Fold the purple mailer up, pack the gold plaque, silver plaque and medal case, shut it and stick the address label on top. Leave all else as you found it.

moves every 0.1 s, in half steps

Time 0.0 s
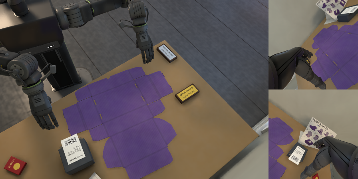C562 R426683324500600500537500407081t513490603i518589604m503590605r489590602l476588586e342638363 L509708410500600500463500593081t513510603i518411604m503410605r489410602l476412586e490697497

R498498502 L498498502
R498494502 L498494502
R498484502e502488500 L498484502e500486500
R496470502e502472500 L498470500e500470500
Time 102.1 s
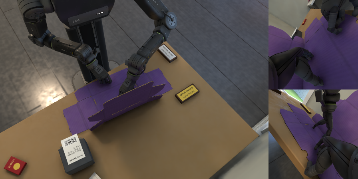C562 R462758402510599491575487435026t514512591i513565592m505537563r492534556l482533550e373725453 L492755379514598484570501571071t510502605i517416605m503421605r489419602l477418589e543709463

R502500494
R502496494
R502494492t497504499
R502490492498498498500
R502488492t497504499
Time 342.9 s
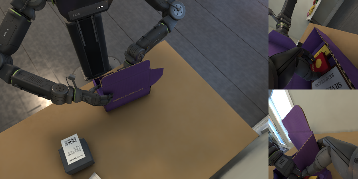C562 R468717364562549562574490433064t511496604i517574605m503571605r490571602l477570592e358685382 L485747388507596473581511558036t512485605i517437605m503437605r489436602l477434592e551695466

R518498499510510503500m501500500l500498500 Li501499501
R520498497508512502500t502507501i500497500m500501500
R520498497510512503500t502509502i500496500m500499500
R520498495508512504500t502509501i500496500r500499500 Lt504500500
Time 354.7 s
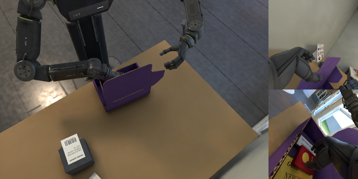C562 R485746387517596477596490527035t511516604i518563605m503563605r490564602l477565592e381704384 L533688388408529476477509597049t513491605i518430605m503430605r489430602l477428592e562678495

R498524498
R498524496t502499501
hold
Rt504499501 L500500496
Rt505499501
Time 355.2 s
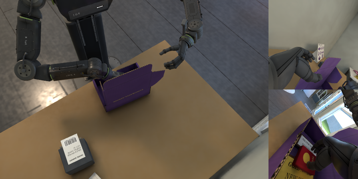C562 R484746388515596477596491527035t510516603i518563605m503563605r490564602l477565592e382704384 L533688388407529475476507597049t513491605i518430605m503430605r489430602l477428592e562678495

hold
Rt506498502
Rt506498502
Rt507498502 L500500494
Rt507498502 L499500492
hold
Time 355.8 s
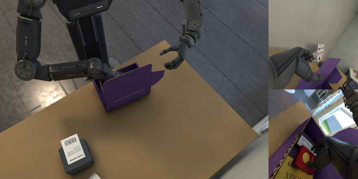C562 R484746388515596477596491527035t511516604i518563605m503563605r490564602l477565592e382704384 L533688388407529475476507597049t513491605i518430605m503430605r489430602l477428592e562678495

Rt508498502
hold
Rt508497501 L500502498
hold
Rt509497500 L498502496
Rt509497501 L479502479503494508500
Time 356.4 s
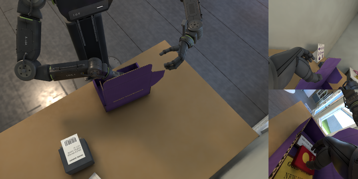C562 R485746388515596477596492527035t511516604i518563605m503563605r490564602l477565592e382704384 L533688388407529475476507597049t513491605i518430605m503430605r489430602l477428592e562678495

L458502459507486518500
R496524498502500496500t509497501 L441502452505486518500
L433502456499488510500
L430500464496492502500
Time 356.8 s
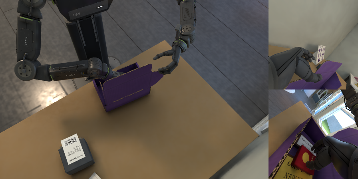C562 R485746387515596477596491527035t511516604i518563605m503563605r490564602l477565592e382704384 L524688381407521469469503595049t513491605i518430605m503430605r489430602l477428592e561681490

Rt510497501 L434498468496492500500
Rt510496501 L451498477e501494476
L475500486498498498500e503492486
hold
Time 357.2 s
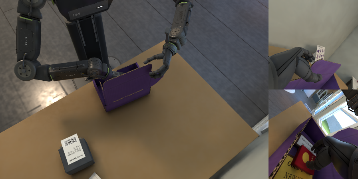C562 R485746387515596477596491527035t512516604i518563605m503563605r490564602l477565592e382704384 L516688377408521466466505594049t513491605i518430605m503430605r489430602l477428592e561681486

R498524498t511496501 L498500498
L500500500500500500500
Rt511496501
Lt500495500i500505500m500505500r500505500l500504500
hold
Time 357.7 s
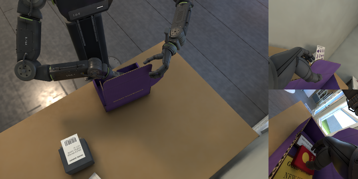C562 R485746387515596477596491527035t512516604i518563605m503563605r490564602l477565592e382704384 L516688377408521466466505594047t513490605i518431605m503431605r489431602l477429592e562680486

Rt511496501 Lt500495500i500505500m500505500r500505500l500504500
Lt500496500i500505500m500505500r500505500l500504500
Lt500496500i500505500m500505500r500506500l500504500
Lt500496500i500505500m500505500r500506500l500504500
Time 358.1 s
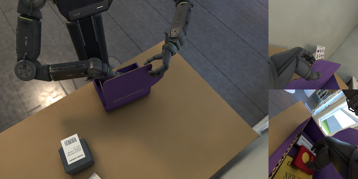C562 R485746387515596477596491527035t512516604i518563605m503563605r490564602l477565592e382704384 L516688377408521466466505594034t513485605i517438605m503438605r489438603l477435592e562680486

Lt500496500i500505500m500505500r500506500l500504500
Rt512496501 Lt500496500i500505500m500505500r500506500l500504500
Lt500495500i500505500m500505500r500506500l500505500
Lt500495500i500505500m500505500r500506500l500505500
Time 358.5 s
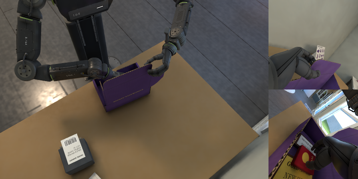C562 R485746387515596477596491527035t512516604i518563605m503563605r490564602l477565592e382704384 L516688377408521466466505594023t513480605i517444605m503445605r489445603l477440592e562680486

Lt500495500i500505500m500505500r500506500l500505500
Lt500495500i500506500m500505500r500506500l500506500
Lt500495500i500506500m500505500r500506499l500506500
Lt500495500i500506500m500505500r500506499l500506500
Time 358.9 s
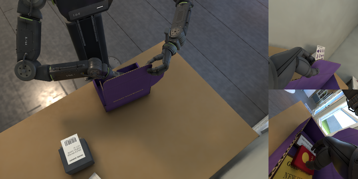C562 R485746387515596477596491527035t512516604i518563605m503563605r490564602l477565592e382704384 L516688377408521466466505594010t513474605i517451606m503451605r489453602l476447592e562680486

Lt500495500i500506500m500505500r500505500l501506500
Lt500495500i500505500m500505500l501506500
Lt500495500m500504500l500505500
Lt500495498i500505498m500501499r500503500l500506500
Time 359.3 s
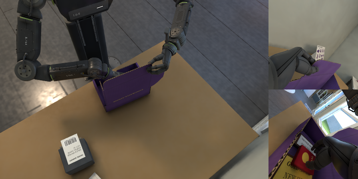C562 R485746387515596477596491527035t512515604i518563605m503563605r490564602l477565592e382704384 L516688377408521466466505594001t513470605i518456606m503457606r489458602l477454592e562680486

Rt512496501 Lt501483492i499511495m501504497r500504500l500506500
Lt503471485i498516492m501507496
Lt504467481i498517491m501507496r501505497
Lt504467482i498518491r502506497
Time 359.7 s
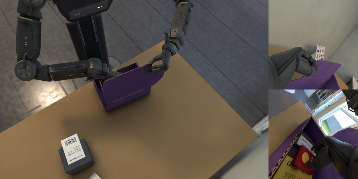C562 R485746387515596477596491527035t513516605i518563605m503563605r490564602l477565592e382704384 L516688377408521466466505594000t513468604i518458605m504458604r489460603l477460592e562680486

Lm500507497
Lr501505498
Lm499507496r501505497
hold
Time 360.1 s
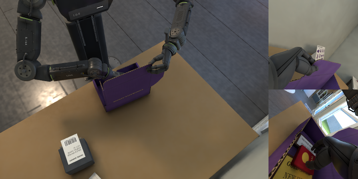C562 R485746387515596477596491527035t513516605i518563605m503563605r490564602l477565592e382704384 L516688377408521466466506594000t513467604i517457606m505458605r489460603l477460592e562680486

hold
hold
Rt512495500
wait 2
Rt512496501 L498500502492502496500
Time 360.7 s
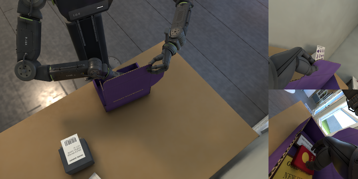C562 R485746387515596477596491527036t513515604i518563605m503563605r490564602l477565592e382704384 L516688376408521466466506594000t513467604i517457606m503458604r490460602l477460592e562680486

L498500504483502489500
L496500506475504484500
L496500506471504482500
L496502506469506478500t503469483i498521490r500503498
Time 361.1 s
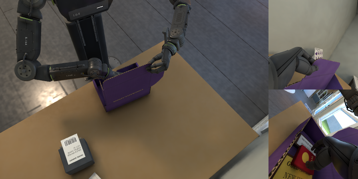C562 R485746387515596477596491527035t513515604i518563605m503563605r490564602l477565592e382704384 L515688377410524465469520593000t514467604i517456606m503459604r490462602l477460592e560686487

L494504508468504474500
Rt511497501 L494504508466504470500
L493506510464504470500i498522489r500500501
L493506510464504470500t500470483m501505498r500501500
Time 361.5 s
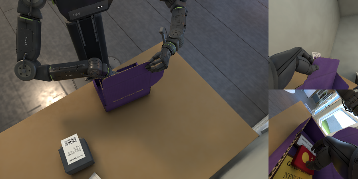C562 R485746387515596477596491527035t513515604i518563605m503563605r490564602l477565592e382704384 L515688379413531461476542587000t516466604i518456606m503460603r490464600l477460592e556693488

L492508507464502470500e474540506
L492510507466500470500t498472484i498524488r501502499
L492512507468498470500
Rt511497501 L492514507470498470500i498526487
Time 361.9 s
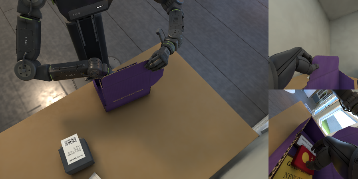C562 R485746387516596477596491527035t512516604i518563605m503563605r490564602l477565592e382703384 L514689381420538453487565575000t519464603i517453607m505461604r491465600l477460592e552699490

L492516505470496470500t495474485
Rt511497501 L492518505470496472500
L492520505470496472500t492476487m499503498r500499500
Rt511497501 L492520505472496472500t491477487i498525488
